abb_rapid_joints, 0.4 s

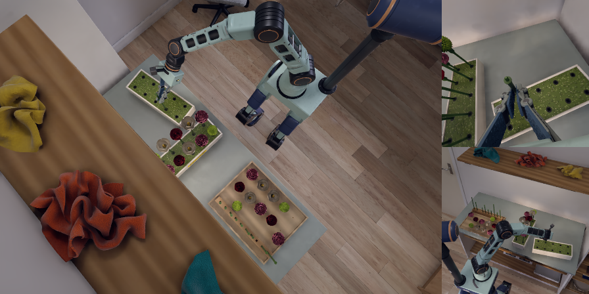R joints 46 28 -7 97 51 40 -83, 513 -410 204, 60 -5 -80, -8 -100 0, 7. Torso joints 302. Base. Camera 647 80 1260, -13 -12 -98, -66 75 0
MoveAbsJ [46.1,28.2,-7.1,96.6,50.5,39.5,-83.0], vmax, fine, tool0;
g_MoveTo 6.5;
Set_torso [302.1];
Set_base [0.0,0.0,0.0];

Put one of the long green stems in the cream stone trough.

MoveAbsJ [47.8,30.5,-4.9,98.5,53.9,36.3,-87.8], vmax, fine, tool0;
g_MoveTo 0.0;
